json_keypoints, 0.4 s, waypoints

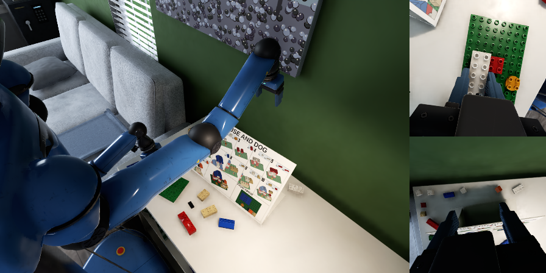R 784 -139 424, 34 4 -94, 11 -99 0, 73. L 418 105 53, 14 -41 -90, -95 -32 0, 30. Base. Camera 126 -548 978, 45 53 -72, 76 -65 0
{"right": {"points": [743.5, -143.9, 536.5, 779.1, -92.5, 424.0, 789.4, -185.4, 423.6]}, "left": {"points": [401.4, 153.5, 161.4, 394.1, 96.7, 52.9, 441.9, 113.0, 52.9]}, "base": [0.0, 0.0, 0.000]}

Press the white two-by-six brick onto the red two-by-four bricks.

{"right": {"points": [744.0, -143.9, 536.2, 779.6, -92.5, 423.6, 789.8, -185.4, 423.2]}, "left": {"points": [400.2, 153.6, 151.9, 407.5, 102.2, 43.2, 426.4, 108.7, 43.3]}, "base": [0.1, 0.1, 0.000]}
